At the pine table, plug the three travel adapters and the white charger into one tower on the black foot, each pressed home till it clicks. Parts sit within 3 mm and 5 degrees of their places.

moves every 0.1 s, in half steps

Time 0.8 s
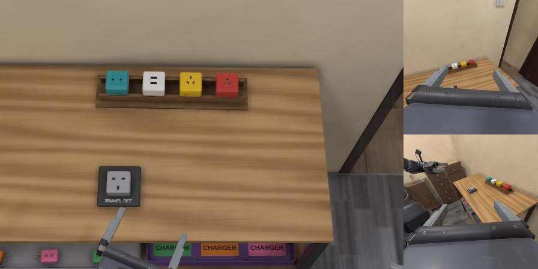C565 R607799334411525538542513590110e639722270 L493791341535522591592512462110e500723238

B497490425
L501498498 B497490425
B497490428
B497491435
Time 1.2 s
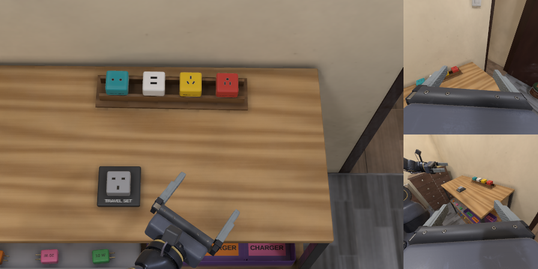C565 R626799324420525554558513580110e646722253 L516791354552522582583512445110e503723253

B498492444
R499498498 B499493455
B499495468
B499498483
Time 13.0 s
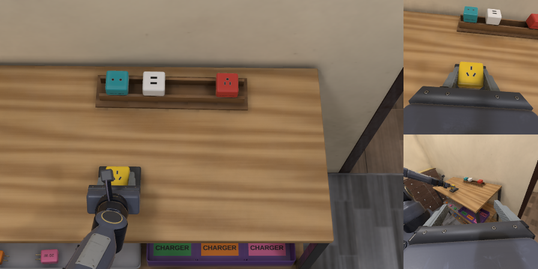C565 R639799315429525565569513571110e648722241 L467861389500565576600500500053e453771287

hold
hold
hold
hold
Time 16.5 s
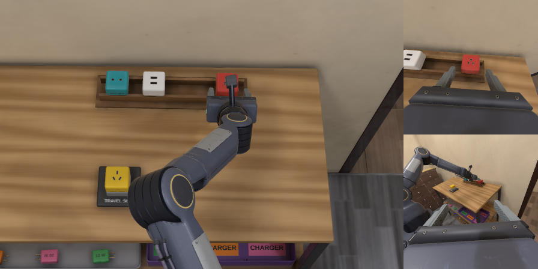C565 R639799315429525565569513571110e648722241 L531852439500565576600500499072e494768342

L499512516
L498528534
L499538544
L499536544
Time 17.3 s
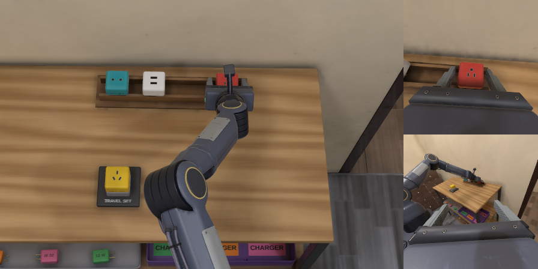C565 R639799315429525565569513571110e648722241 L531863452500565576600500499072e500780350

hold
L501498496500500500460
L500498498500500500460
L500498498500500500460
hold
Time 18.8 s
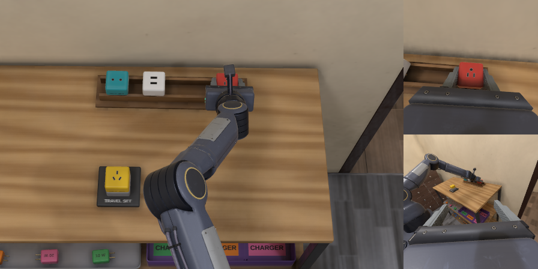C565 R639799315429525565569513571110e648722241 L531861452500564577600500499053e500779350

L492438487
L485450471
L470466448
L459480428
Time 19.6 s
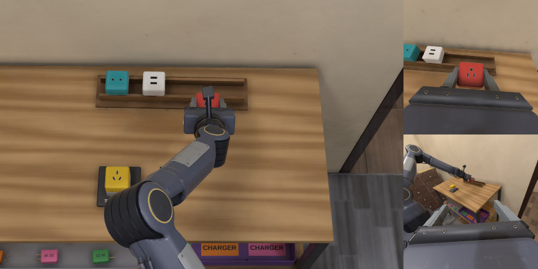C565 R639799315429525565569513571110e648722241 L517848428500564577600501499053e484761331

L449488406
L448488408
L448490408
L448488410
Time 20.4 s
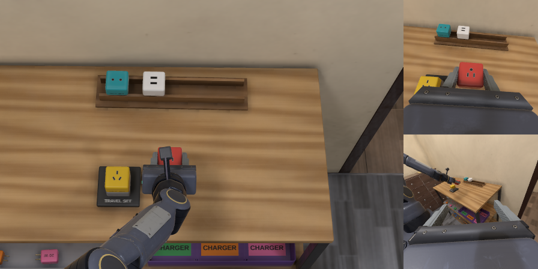C565 R639799315429525565569513571110e649722241 L497844394500565576600500500053e470750300

L488496478
hold
hold
hold
hold
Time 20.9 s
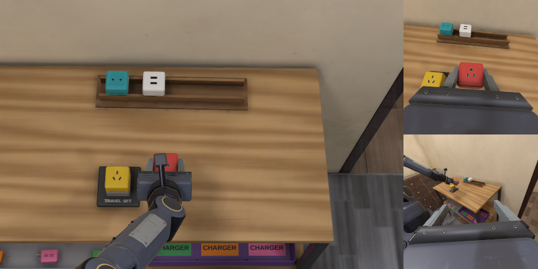C565 R639799315429525565569513571110e648722241 L494844390500565576600500500053e470749297

L476498496
L448500495502500500500
L422500493
L412498493
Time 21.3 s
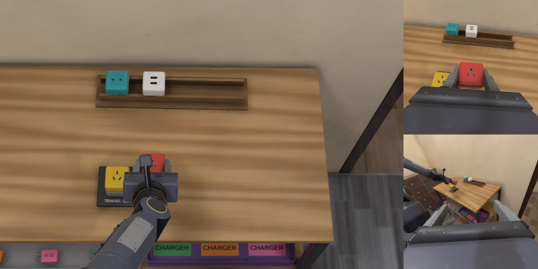C565 R639799315429525565569513571110e649722241 L485844390500564577600500500053e467751293

L414498494
L424500493
L446504495
L464510496
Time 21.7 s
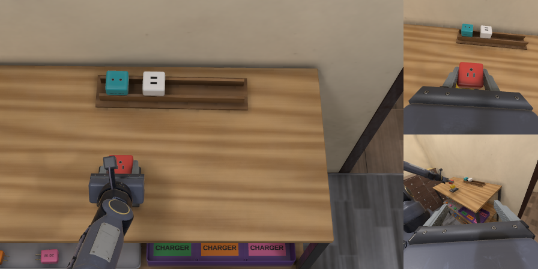C565 R639799315429525565569513571110e649722241 L469844389500564577600500500053e462754286

L484516497
L496518497
L500518498
L502514498
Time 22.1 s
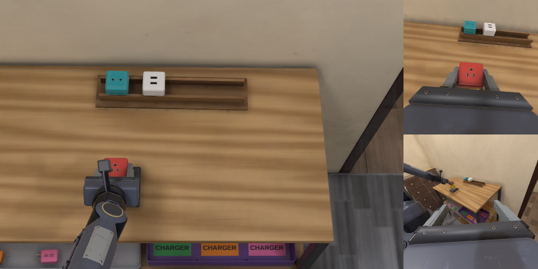C565 R639799315429525565569513571110e648722241 L467848389500564577600500500053e459758286

L500508500
L500502498
hold
hold
L500508498
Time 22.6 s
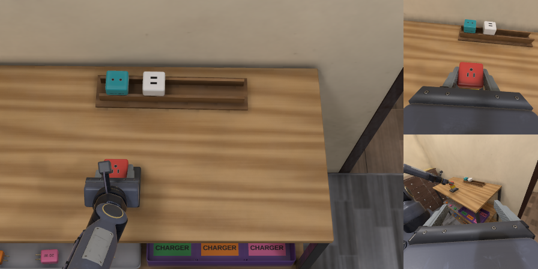C565 R639799315429525565569513571110e648722241 L467849389500564577600500500053e459759286

L500516498
L500520498
L500520498
L500520498
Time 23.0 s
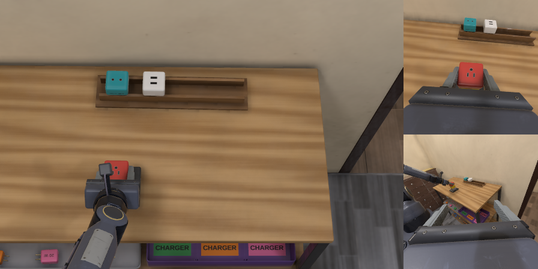C565 R639799314429525565569513571110e649722241 L467852389500563577600501500053e457762286

L500522500
L500520500
L500514498
L500506498
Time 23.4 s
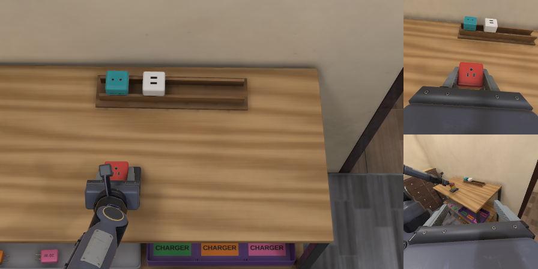C565 R639799314429525565569513571110e649722241 L467853389500564577600501500053e457763286

L500498498
L500496498
hold
hold
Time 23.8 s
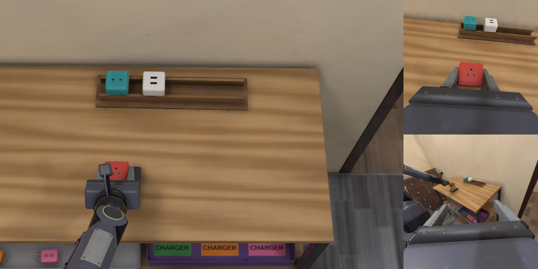C565 R639799315429525565569513571110e648722241 L467853389500564577600500500053e457763286

L500496498500500500519
hold
hold
hold
hold
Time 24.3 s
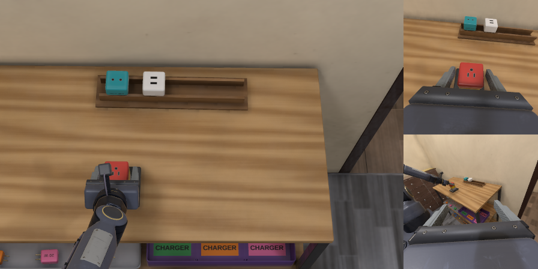C565 R639799315429525565569513571110e648722241 L467853389500564577600500500072e457762286

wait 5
L502498500
hold
hold
hold
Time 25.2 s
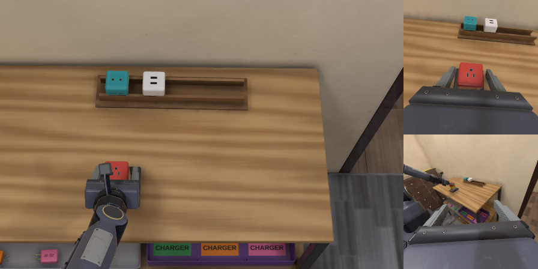C565 R639799315429525565569513571110e648722241 L467853389500564577600500500072e457762287

L502472500
L502450502
L500450512
L499468530
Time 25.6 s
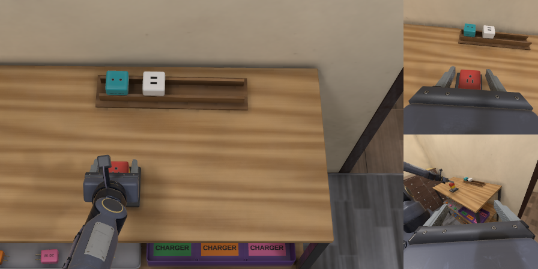C565 R639799315429525565569513571110e648722241 L467845390500564577600500500072e461756287

L497490556
L495506578
L492516596
L493518602
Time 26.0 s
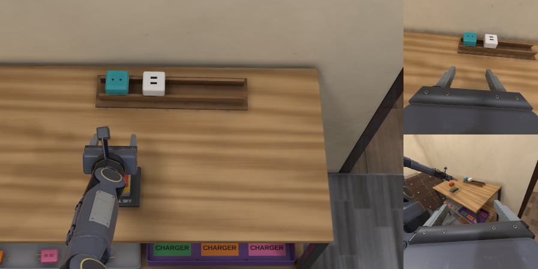C565 R639799315429525565569513571110e648722241 L466846405500564577600500500072e464757301

L494518607
L493516604
L491516600502500500500
L493516592
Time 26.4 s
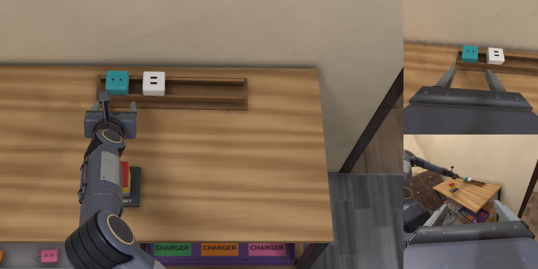C565 R639799315429525565569513571110e648722241 L464851431501564577600500499072e471765321

L494512572
L498506548e518530539
L498502522
hold
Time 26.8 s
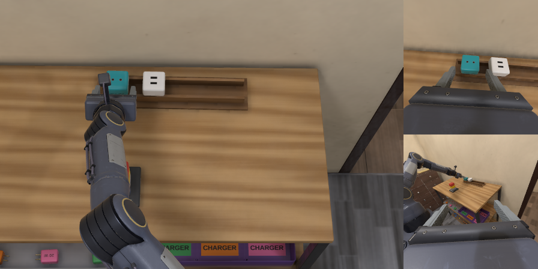C565 R639799315429525565569513571110e648722241 L464852440500564577600500500072e475771330

hold
hold
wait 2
L499514516
L498528534
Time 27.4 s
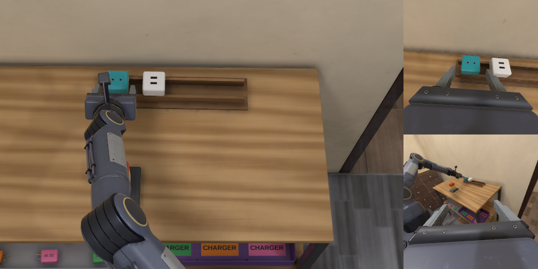C565 R639799315429525565569513571110e648722241 L463854442500564577600500500072e475773331

L501538545
L501534545
L500528536
L501520529
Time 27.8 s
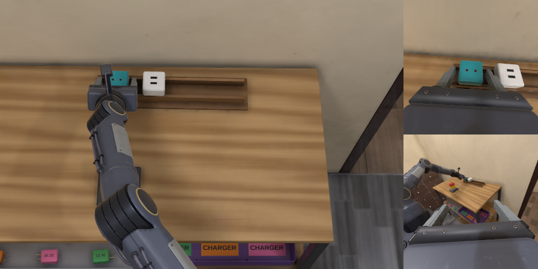C565 R639799315429525565569513571110e648722241 L463861450500564577600500500072e479784339

L500510514
hold
hold
L500498498500500500460
L502498498500500500460
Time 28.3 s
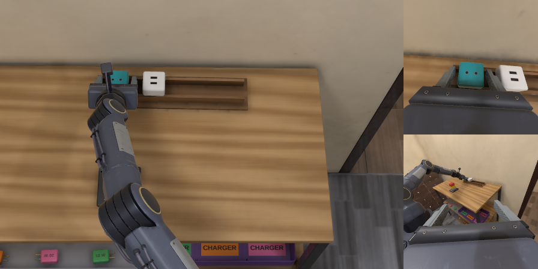C565 R639799315429525565569513571110e648722241 L463863452500564577600500500072e481787341

L502498498500500500460
hold
L500496498500500500460
L500498498500500500490
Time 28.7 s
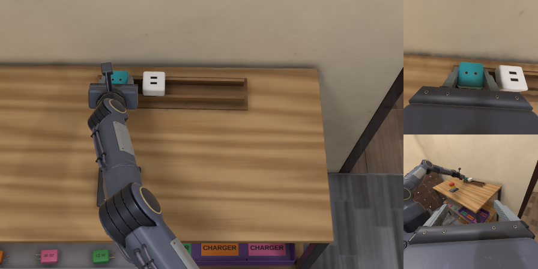C565 R639799315429525565569513571110e648722241 L463863452500564577600500500053e481786341

L500498498500500500490
L500498498502500500490
hold
L500498498500500500500
hold
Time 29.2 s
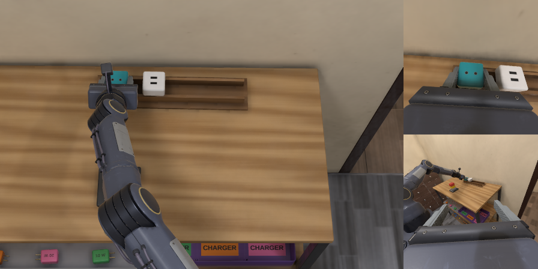C565 R639799315429525565569513571110e648722241 L463863452500563577600500500053e480787341

hold
hold
L500470498
L501444494
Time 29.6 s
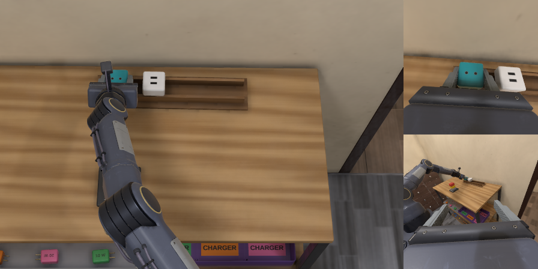C565 R639799315429525565569513571110e648722241 L463861452500564577600500500053e481785341

L501428480
L505434458
L505446434
L507450412
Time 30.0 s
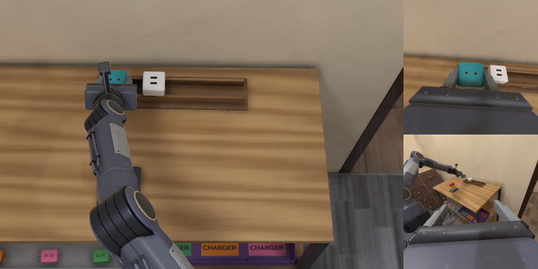C565 R639799315429525565569513571110e648722241 L464847442500563577600500500053e479771333

L507456400
L508458394
L510466394
L508472394
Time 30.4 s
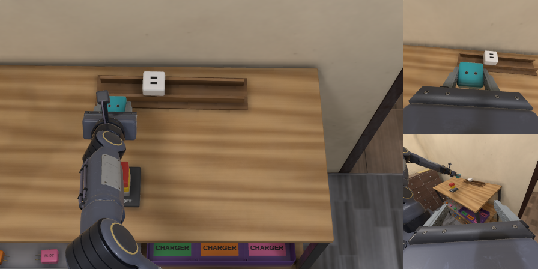C565 R639799315429525565569513571110e649722241 L465840423500563577600500500053e473756315

L508480392
L508488392
L507494396
L506498402
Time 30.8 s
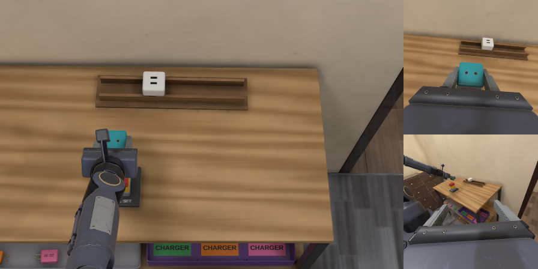C565 R639799315429525565569513571110e649722241 L466837398500564577600500500053e467750295

L504502426
L503502446
L503502472
L502500490
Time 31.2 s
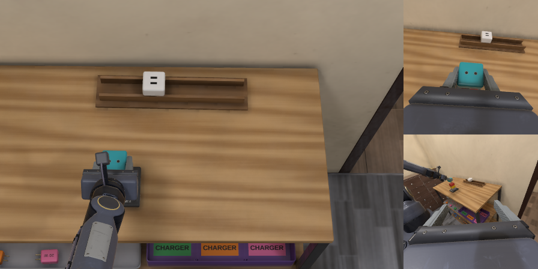C565 R639799315429525565569513571110e649722241 L467838389500563577600500500053e465750283

hold
hold
L501496470
L502492440
L502490417
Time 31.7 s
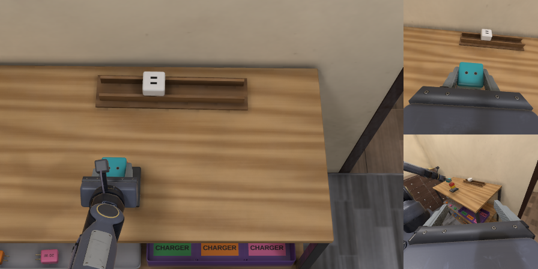C565 R639799315429525565569513571110e649722241 L467837383500564577600500500053e465750277

L503490411
L502492425
L501494443
L501498472
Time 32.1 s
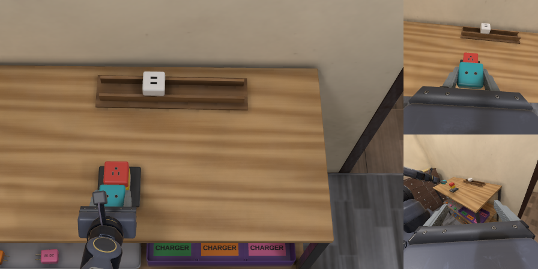C565 R639799314429525565569513571110e649722241 L467836367500563577600500500053e467749262

hold
hold
hold
L500498526
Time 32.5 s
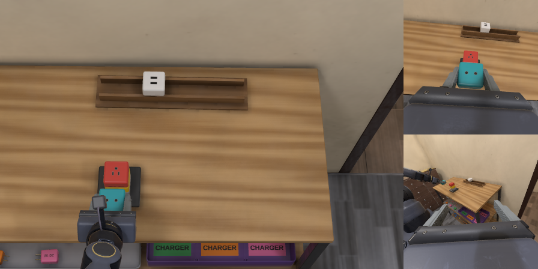C565 R639799315429525565569513571110e649722241 L467836366500563577600500500053e467749260

L501498557
L501500581
L499500589
L499500577
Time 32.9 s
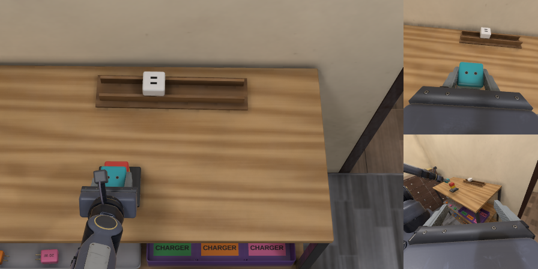C565 R639799315429525565569513571110e648722241 L467836381501563577600500499053e465749276

L499504553
L500512526
L501520506
L500520498
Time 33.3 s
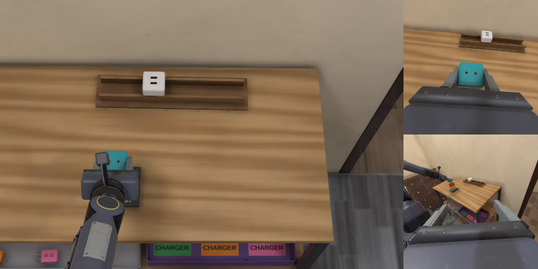C565 R639799315429525565569513571110e648722241 L467839389500563577600500500053e464751284

L500518498
L500510498
hold
hold
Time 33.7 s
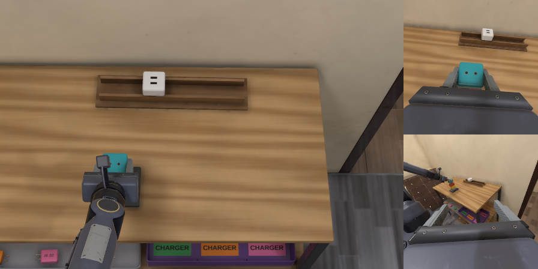C565 R639799315429525565569513571110e649722241 L467842389500563577600500500053e462754284

hold
L502508498
L502516498
L500520498498500500500
L500520498
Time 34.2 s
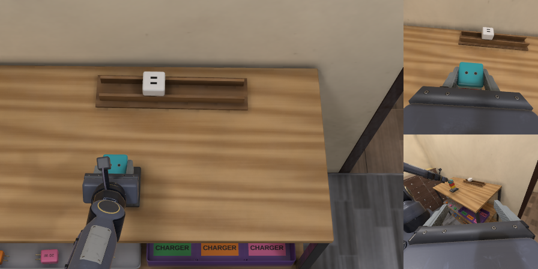C565 R639799314429525565569513571110e649722241 L467843389500563577600500500053e461756284

L500522498
L500522498
L500520498
L500514498
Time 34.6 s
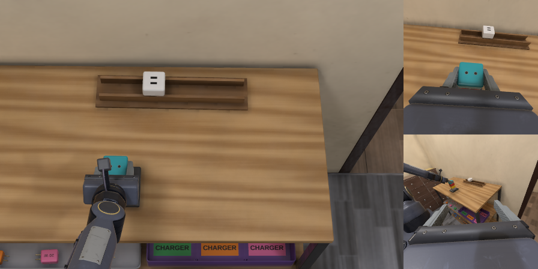C565 R639799314429525565569513571110e649722241 L467845389500563577600500500053e460757284

L500506498
L500498498
L502496498
hold
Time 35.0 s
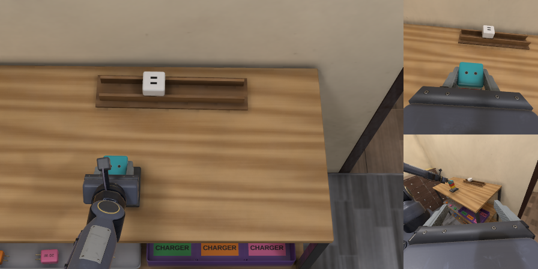C565 R639799315429525565569513571110e648722241 L467845389500564577600500500053e460757284

hold
hold
L502496498500500500519
hold
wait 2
